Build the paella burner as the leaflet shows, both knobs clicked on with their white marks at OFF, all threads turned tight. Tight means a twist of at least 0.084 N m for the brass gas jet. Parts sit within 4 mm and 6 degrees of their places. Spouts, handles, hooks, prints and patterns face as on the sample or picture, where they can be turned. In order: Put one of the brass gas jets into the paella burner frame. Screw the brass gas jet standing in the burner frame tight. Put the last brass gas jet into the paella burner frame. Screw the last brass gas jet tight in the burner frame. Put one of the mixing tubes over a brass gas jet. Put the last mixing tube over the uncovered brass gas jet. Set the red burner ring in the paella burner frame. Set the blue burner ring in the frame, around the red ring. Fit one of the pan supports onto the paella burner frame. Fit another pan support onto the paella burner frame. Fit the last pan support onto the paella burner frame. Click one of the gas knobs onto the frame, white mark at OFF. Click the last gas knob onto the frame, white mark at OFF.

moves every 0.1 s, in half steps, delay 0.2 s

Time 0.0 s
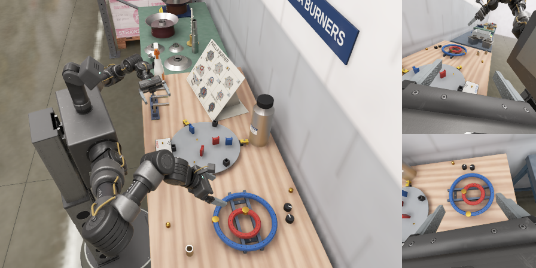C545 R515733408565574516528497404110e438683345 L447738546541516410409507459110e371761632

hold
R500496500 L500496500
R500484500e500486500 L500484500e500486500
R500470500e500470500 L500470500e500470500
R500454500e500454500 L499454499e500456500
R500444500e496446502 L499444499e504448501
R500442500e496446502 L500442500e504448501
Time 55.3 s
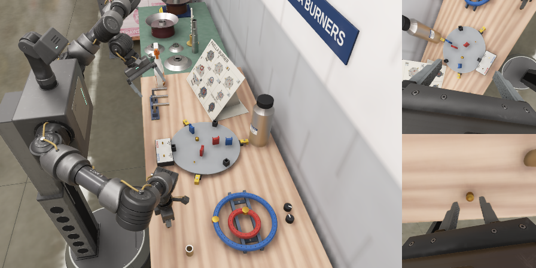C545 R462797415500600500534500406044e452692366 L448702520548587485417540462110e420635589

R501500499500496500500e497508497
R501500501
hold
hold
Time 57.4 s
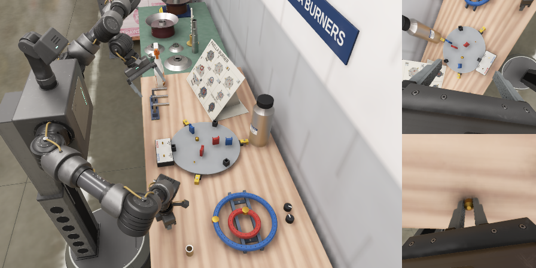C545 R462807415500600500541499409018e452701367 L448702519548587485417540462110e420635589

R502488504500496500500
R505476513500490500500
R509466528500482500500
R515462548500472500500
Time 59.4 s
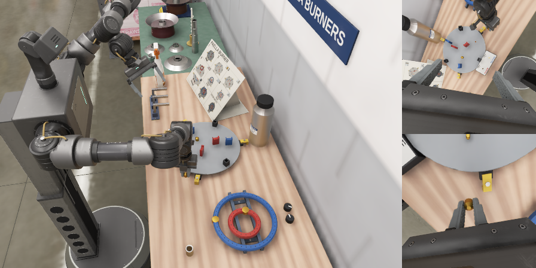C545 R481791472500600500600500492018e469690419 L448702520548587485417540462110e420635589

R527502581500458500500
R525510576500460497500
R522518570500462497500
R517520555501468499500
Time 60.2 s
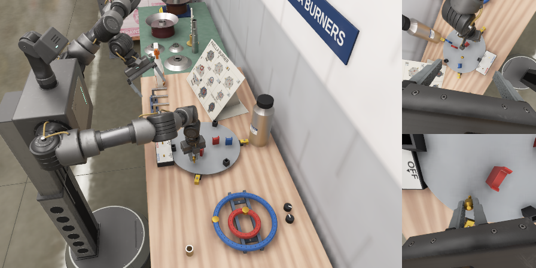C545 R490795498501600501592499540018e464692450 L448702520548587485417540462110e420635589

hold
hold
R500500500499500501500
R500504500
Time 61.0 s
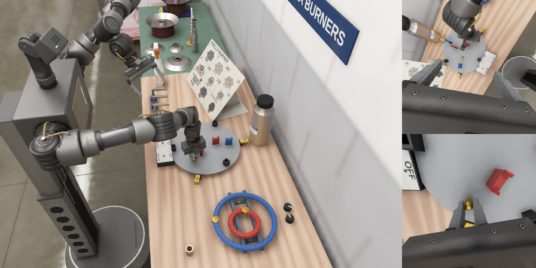C545 R490797498500600500592500540018e463694452 L448702520548587485417540462110e420635589

R500514500e500520500
R500510500e500520500
Re501512499
hold
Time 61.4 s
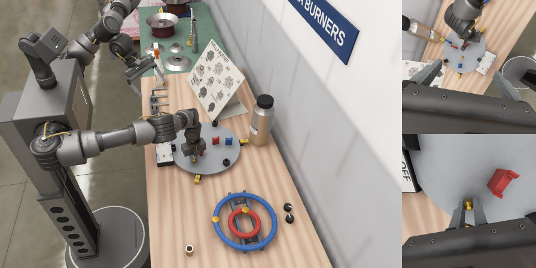C545 R490800498500600500592500540018e463697452 L448702520548587485417540462110e420635589

hold
hold
hold
R500502500500542500500
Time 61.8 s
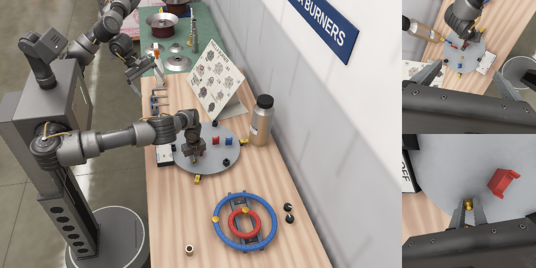C545 R490800498500600500592500540018e463698452 L448702520548587485417540462110e420635589

R500502500500586500500
R500502500500612500500
R500502500500614500500
R500502500500616500500
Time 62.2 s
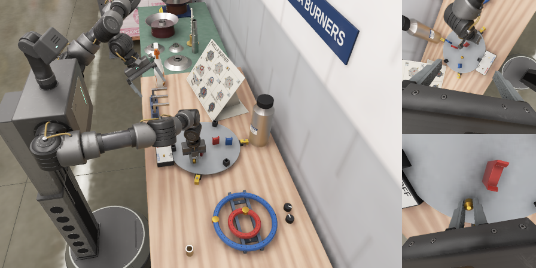C545 R490800498500600500600500506018e463700451 L448702519548587485417540462110e420635589

R500502500500614500500
R500502500500614500500
R500502500500616500500e499516501
R500502500500616500500e499506501
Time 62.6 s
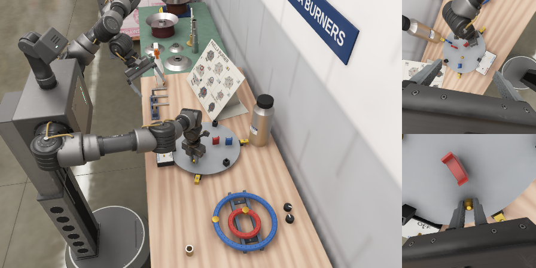C545 R490800498500600500576500435018e463705450 L448702520548587485417540462110e420635589

R500502500500616500500e500502503
R500502500500616500500e500504503
R500502500500614500500e500502500
R500502500500614500500e499502499
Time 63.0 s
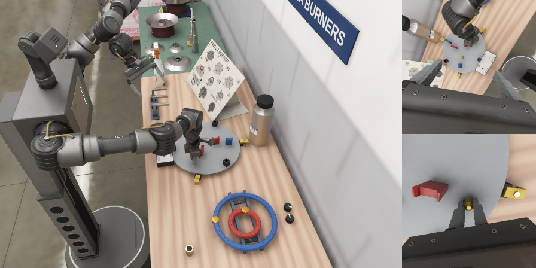C545 R490800498500600500508500400018e463707449 L448702520548587485417540462110e420635589

R500502500500614500500e499502499
R500502500500614500500e499502499
R500502500500614500500e499502499
R500502500500614500500e499500499
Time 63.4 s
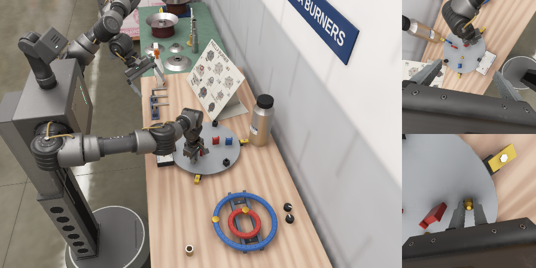C545 R490800498500600500437500423018e463707449 L448702520548586485417540462110e420635589

R500502500500614500500e499498499
R500502500500614500500e499502499
R500502500500616500500e499504499
R500502500500614500500e500500500
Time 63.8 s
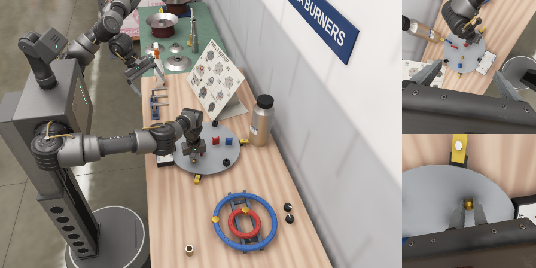C545 R490800498500600500401500489018e463707450 L448702520548587485417540462110e420635589

R500502500500614500500
R500502500500612500500
R500502500500614500500
R500502500500614500500e496520499
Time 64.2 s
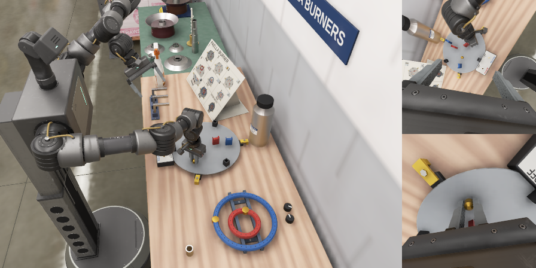C545 R490800498500600500421500562018e462708450 L448702520548587485417540462110e420635589

R500502500500616500500
R500502500500614500500
R500502500500606500500
R500502500500570500500
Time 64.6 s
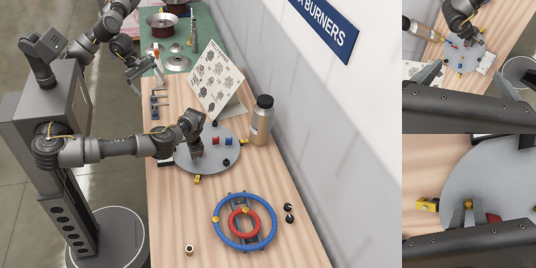C545 R490800498500600500486500599018e462712449 L448702520548587485417540462110e420635589

R500502500500532500500
hold
hold
hold
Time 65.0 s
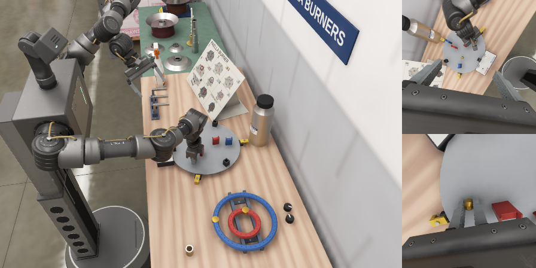C545 R490800498500600500528500596018e461715449 L448702520548587485417540462110e420635589

R500502500500498500510
R500502500500498500508
hold
hold
R500500500500476500500
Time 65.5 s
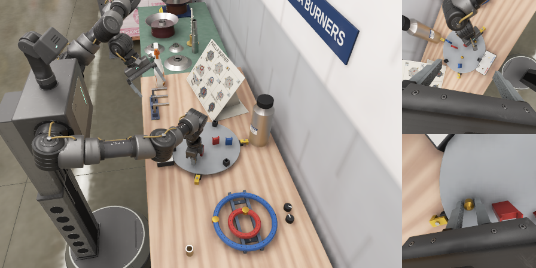C545 R490800498500600500528500596028e461715449 L448702520548587485417540462110e420635589

R500500500500434500500
R500498500500398500500e506474503
R500498500500384500500
R500498500500380500500
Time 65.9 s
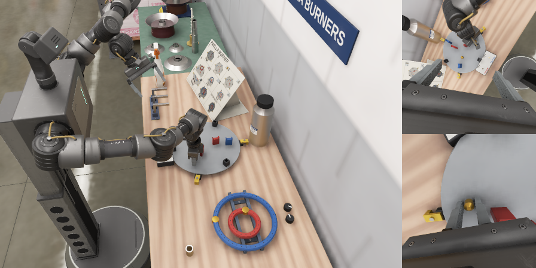C545 R490801498500600500501500600026e461715449 L448702520548587485417540462110e420635589

R499500501500382500500e504470504
R500500500501382499500
R499500499500382500500e504464507
R499498499500382500500
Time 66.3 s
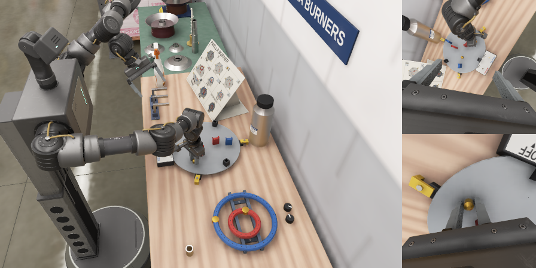C545 R490800498500600500428500570026e462709450 L448702520548587485417540462110e420635589

R500498500500382500500
R500500500500384500500
R500500500500382500500
R500500500500382500500
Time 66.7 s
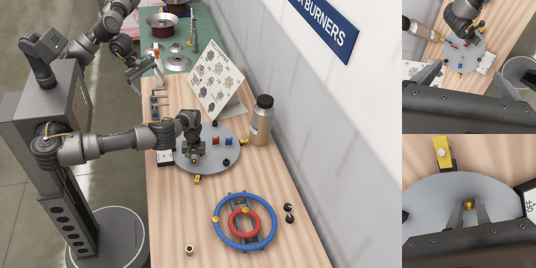C545 R490800498500600500400500497026e463703451 L448702520548587485417540462110e420635589

R500498500500382500500
R500500500500382500500e499492504
R500500500500382500500e500500503
R499500499500382500500e501502499
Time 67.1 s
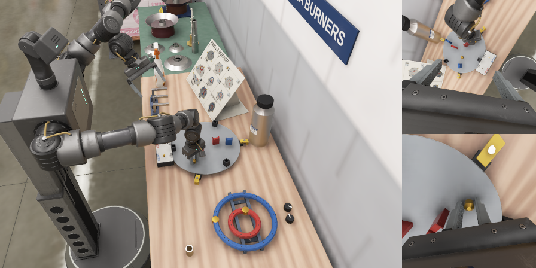C545 R490800498500600500432500426026e463698453 L448702520548587485417540462110e420635589

R500500500500382500500e499500499
R500500500500382500500e500502500
R500500500500382500500e499500499
R500498500500384500500e500500500
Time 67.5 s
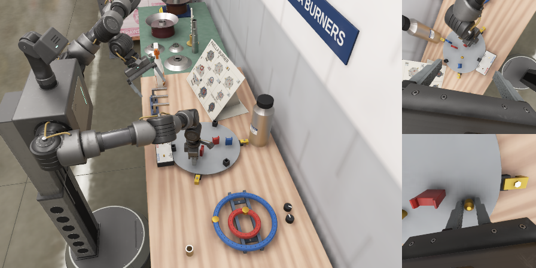C545 R490800498500600500506500400026e463698453 L448702520548587485417540462110e420635589

R500500500500384500500e500502500
R500500500500382500500e500500500
R500500500500380500500e500498500
R500498500500380500500e501502499
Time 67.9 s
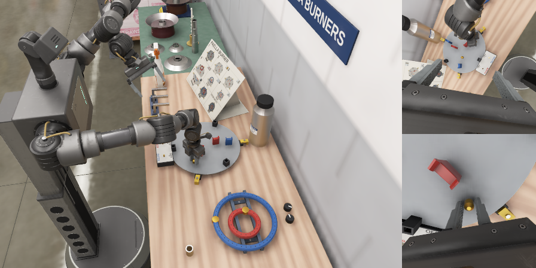C545 R490800498500600499575500434026e463698453 L448702520548587485417540462110e420635589

R500500500500382500500
R500500500501382501500e501500499
R500500500500384500500e501500501
R499500499500382500500
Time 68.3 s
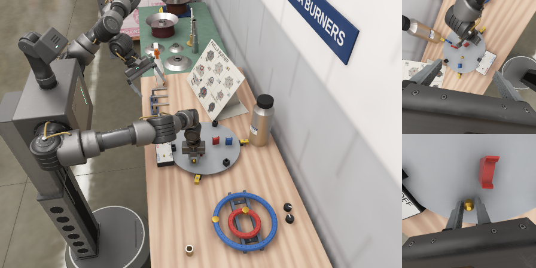C545 R490800498500600500600500509026e463698453 L448702520548587485417540462110e420635589

R500500500500382500500
R500498500500382500500
R500500500500382500500
R499500499500406500500
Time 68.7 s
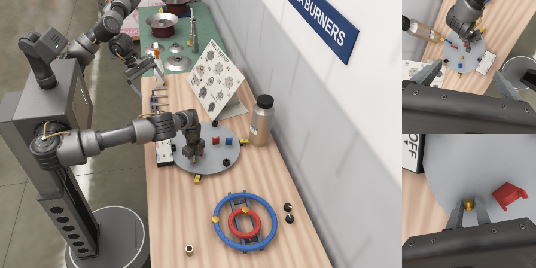C545 R490800498500600500563500577026e463696454 L448702519548587485417540462110e420635589

R499500499499448501500e497494509
hold
R500500500500498500500
hold
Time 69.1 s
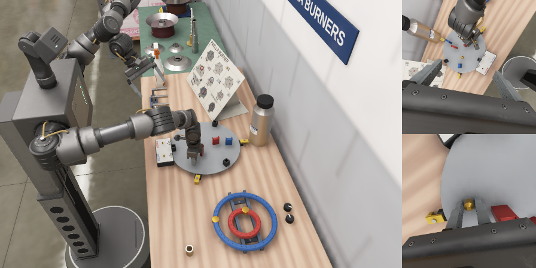C545 R490800498500600500516500599026e462692456 L448702520548587485417540462110e420635589

hold
R500498500500500500474
hold
hold
hold
